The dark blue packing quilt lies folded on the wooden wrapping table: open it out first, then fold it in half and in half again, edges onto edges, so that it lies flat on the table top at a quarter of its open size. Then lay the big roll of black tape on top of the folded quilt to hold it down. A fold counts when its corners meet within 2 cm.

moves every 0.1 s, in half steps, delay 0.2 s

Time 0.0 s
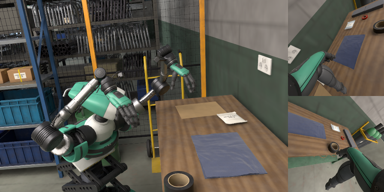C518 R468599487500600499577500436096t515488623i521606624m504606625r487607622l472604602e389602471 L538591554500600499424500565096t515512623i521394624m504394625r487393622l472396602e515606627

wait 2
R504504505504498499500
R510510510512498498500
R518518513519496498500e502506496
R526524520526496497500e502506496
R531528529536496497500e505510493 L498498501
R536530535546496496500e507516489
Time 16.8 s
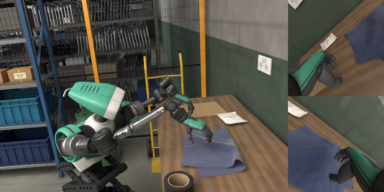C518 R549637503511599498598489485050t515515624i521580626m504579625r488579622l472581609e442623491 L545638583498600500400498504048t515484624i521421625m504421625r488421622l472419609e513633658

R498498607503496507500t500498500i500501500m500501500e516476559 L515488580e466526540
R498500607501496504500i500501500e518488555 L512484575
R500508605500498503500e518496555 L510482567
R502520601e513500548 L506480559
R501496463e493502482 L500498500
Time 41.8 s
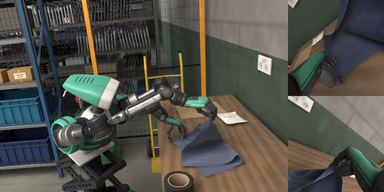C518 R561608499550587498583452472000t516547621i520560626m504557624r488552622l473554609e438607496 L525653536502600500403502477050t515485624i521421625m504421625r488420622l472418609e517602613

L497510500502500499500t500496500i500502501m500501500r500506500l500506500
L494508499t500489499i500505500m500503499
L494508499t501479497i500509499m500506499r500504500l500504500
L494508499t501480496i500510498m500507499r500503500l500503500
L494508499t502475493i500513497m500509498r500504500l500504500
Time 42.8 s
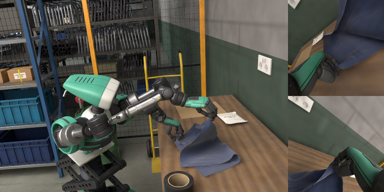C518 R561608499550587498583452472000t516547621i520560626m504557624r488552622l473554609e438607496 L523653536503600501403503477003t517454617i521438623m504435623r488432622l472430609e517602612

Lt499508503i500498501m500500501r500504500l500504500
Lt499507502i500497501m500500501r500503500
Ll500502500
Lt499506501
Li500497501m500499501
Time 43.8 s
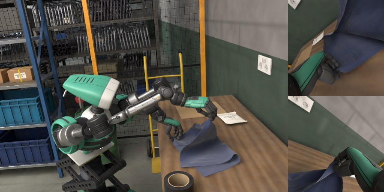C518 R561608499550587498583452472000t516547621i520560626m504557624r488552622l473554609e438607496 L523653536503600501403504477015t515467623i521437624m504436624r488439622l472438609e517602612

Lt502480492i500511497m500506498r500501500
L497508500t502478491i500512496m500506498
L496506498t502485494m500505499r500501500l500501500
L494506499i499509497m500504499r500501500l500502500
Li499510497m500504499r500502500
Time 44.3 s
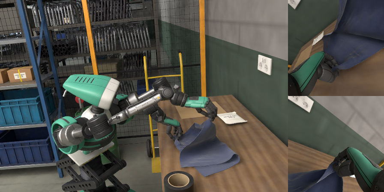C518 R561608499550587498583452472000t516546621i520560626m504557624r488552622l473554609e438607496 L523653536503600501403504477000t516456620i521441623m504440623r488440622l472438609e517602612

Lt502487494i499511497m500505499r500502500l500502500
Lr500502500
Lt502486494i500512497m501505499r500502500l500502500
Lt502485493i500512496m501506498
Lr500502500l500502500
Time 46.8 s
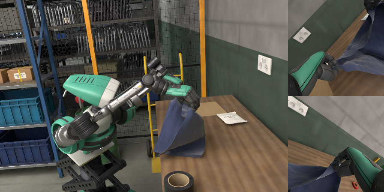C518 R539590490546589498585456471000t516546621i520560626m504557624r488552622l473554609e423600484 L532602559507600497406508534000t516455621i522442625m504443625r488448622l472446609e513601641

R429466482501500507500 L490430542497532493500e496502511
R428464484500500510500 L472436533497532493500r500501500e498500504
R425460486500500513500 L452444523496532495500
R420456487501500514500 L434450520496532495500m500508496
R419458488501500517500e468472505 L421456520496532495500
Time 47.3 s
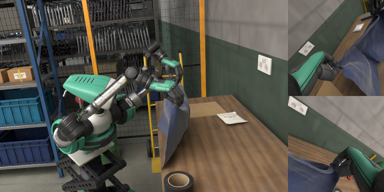C518 R523583485541591498587460471000t516546621i520560626m504557624r488552622l473554609e412597478 L532584570512599491419515556000t516455621i522442625m504443625r488448622l472446609e512602645

R422458489501500517500t502518491 L414462518496530498500
R428462491500500516500 L416468514497526500500
R440468492500500513500 L425476509497522500500e497488490
R457476494500500510500i500481493 L445484505497516500500e501492489
R479488496 L474494503
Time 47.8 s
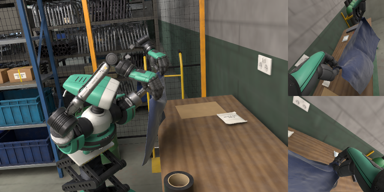C518 R500572483527596499592474470000t516547621i520560626m504557625r488552622l473554609e404590479 L511571575513598483441521578000t515455621i522442625m504442626r488449622l472446609e509599645

R496496498500500503500
R502502499t502518491m500493497r500499500 L500502500501500502500
Rl500499500
hold
hold
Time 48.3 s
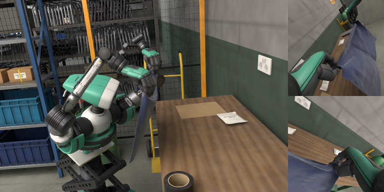C518 R493569482523597500593478470000t517546621i521560626m504556625r488552622l473554609e402588480 L503569576512597481448522582000t515455621i522442625m504442626r488449622l472446609e510598644

Rt502519491
hold
hold
hold
hold
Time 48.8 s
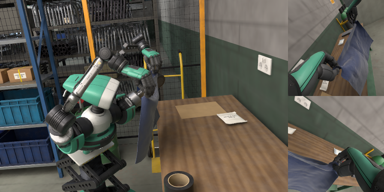C518 R494569482523597499593478470000t517546621i521560626m504556625r488551622l473553609e402588480 L503569576512598481447522582000t515455621i522442625m504442626r488449622l472446609e510598644

hold
hold
hold
hold
hold
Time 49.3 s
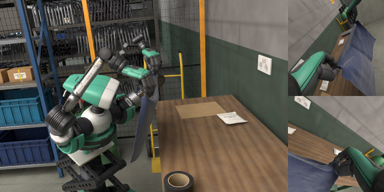C518 R494569482523597499593478470000t517547622i521560626m504556625r488551622l473553609e402588480 L503569576512598481447522582000t515455621i522442625m504442626r488449622l472446609e510598644

hold
hold
hold
hold
hold
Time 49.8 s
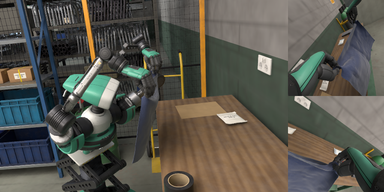C518 R494569482523597499593478470000t517547622i521560626m504556625r488551622l473553609e402588480 L503569576512598481447522582000t515455621i522442625m504442626r488449622l472446609e510598644

hold
hold
hold
hold
hold
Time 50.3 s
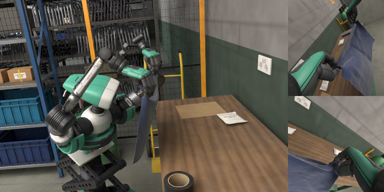C518 R494569482523597499593478470000t517547622i521560626m504556625r488551622l473553609e402588480 L503569576512598481447522582000t515455621i522442625m504442626r488449622l472446609e510598644

hold
hold
hold
hold
hold
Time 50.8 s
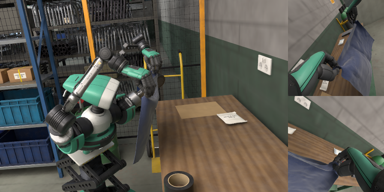C518 R494569482523597499593478470000t517547622i521560626m504556625r488551622l473553609e402588480 L503569576512598481447522582000t515455621i522442625m504442626r488449622l472446609e510598644

hold
hold
hold
hold
hold
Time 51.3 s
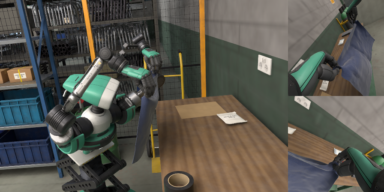C518 R494569482523597499593478470000t517547622i521560626m504556625r488551622l473553609e402588480 L503569576512598481447522582000t515455621i522442625m504442626r488449622l472446609e510598644

hold
hold
hold
hold
hold
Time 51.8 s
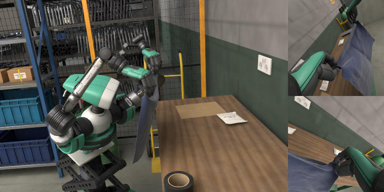C518 R494569482523597499593478470000t517547622i521560626m504556625r488551622l473553609e402588480 L503569576512598481447522582000t515455621i522442625m504442626r488449622l472446609e510598644

hold
hold
hold
hold
hold
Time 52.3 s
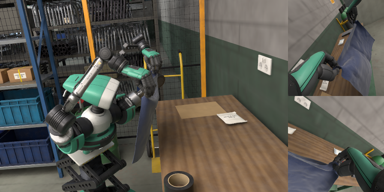C518 R494569482523597499593478470000t517547622i521560626m504556625r488551622l473553609e402588480 L503569576512598481447522582000t515455621i522442625m504442626r488449622l472446609e510598644

hold
hold
hold
hold
hold
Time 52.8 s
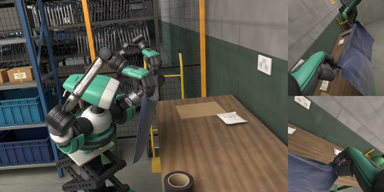C518 R494569482523597499593478470000t517547622i521560626m504556625r488551622l473553609e402588480 L503569576512598481447522582000t515455621i522442625m504442626r488449622l472446609e510598644

hold
hold
hold
hold
R499502498 L497502503
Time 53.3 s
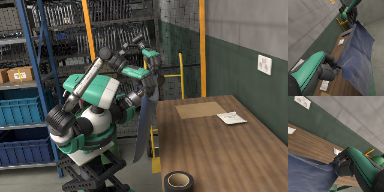C518 R494569482523597499593478470000t517547622i521560626m504556625r488551622l473553609e402588480 L503569576512598481447522582000t515455621i522442625m504442626r488449622l472446609e510598644

R497518500500498503500 L483516504
R494538499498498504500 L470536504
R496562498 L476560502503500500500
R499578498 L493578501505500503500
R507586499501500502500e477538468 L510584500508500507500
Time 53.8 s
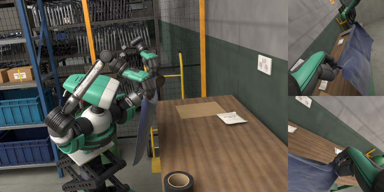C518 R493572482521598499593479471000t517547622i521560626m504556625r488551622l473553609e401590478 L501572576512598481447522582000t515455621i522442625m504442626r488449622l472446609e510600646

R516584500e480534475 L521584501512500508500
R523580500499500498500 L533580499512498508500
R532576498499500496500 L543576499511496507500e495540532
R539572497501500494500 L553572499509496508500e492538532
R544568498499500493500 L558566499508494507500e493534526
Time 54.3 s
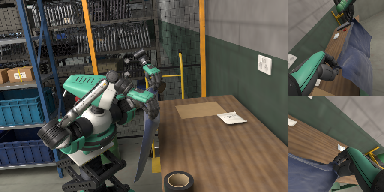C518 R496595482521598499593480471000t517547622i521560626m504556625r488551622l473553609e396601470 L503595576507599489446513583000t515455621i522442625m504442626r488449622l472446609e512612654

R550564498499500493500 L563564498508494504500
R553562499499500493500 L566562499506494501500
R557562498498500491500 L567560500504494499500
R562560497498500491500 L567558500503494497500
R566556496500500490500r500499500 L570556500502494496500
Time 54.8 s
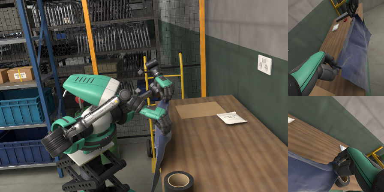C518 R509613481526596499592474470000t517547622i521560626m504556625r488551622l473553609e399608467 L518613575503600496442505581000t515455621i522442625m504442626r488449622l472446609e510621660

R569554496500500490500e536522507 L571554499503494495500
R572552496500500490500e539522510 L571552499503494495500
R572550496498500488500e544520513 L572550501502494493500
R572550496497500484500 L572548501502494493500
R572548496497500480500 L572546501502494493500
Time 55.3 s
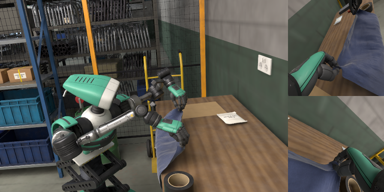C518 R527627480534594499590467471000t517547622i521560626m504556625r488550622l473553609e409615468 L537627574505600499438504579000t515455621i522442625m504441626r488449622l472446609e508627664

R570550495497500474500 L572548501501492492500
R569548496498500468500 L574546500498492488500
R569544496499500467500 L577540500499494486500
R574538497499500467500i499480493 L580534500500496487500
R580530497497500471500 L581530499498496488500
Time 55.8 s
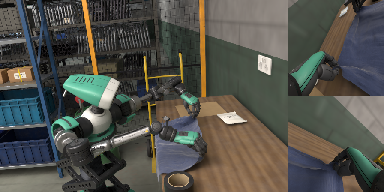C518 R545639480549587498583452471000t517547622i521560626m504556625r488550622l473553609e419625471 L554639574511599500435507575000t515455621i522442625m504441626r488449622l472446609e508629664

R580526497497500477500l500499500 L582524500498498488500
R570518498499500483500t501520490i498480492m501493497 L572516501500500490500
R556512499500502487500 L557510501
R542506497500502490500 L544506501501498494500
R530504496m500493497 L534504501501498494500
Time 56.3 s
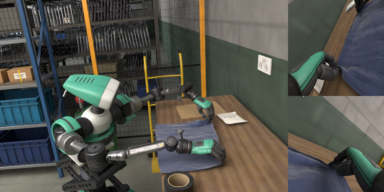C518 R568647479569572498569433472000t517546622i521559627m504555625r488550622l473552609e433636482 L578647573521598499434515574000t515455621i522442625m504442626r488449622l472446609e511630660

R517502496 L520502499e503492497
hold
R502500499499500498500
hold
hold
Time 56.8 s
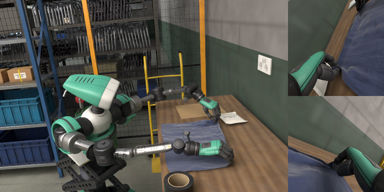C518 R575648478572569497566430472000t517546622i519559627m504555625r488550622l473552609e440637490 L585648573523597499434516573000t515455621i522442625m504442626r488449622l472446609e513629658

R505500496 L501498504
R508496494t500510495i501488495m501499498r499505500l499505501 L499496506t502491496i499508497m500504498r499495501l500496501
R509494492t499491501i502503499m500509500r500510500l499512501 L499494506t500509501i499496499m500494499r500490500l499490501
R508492491t498477502i502513499m500515500r500520500l498518500 L499494506t500522503i499487500m500489499r500481500l500482500
R509492492500500500500t497474503i501512499m500516501l500512500 L499494506t500524503i500485501m500488499r500484500l500486500
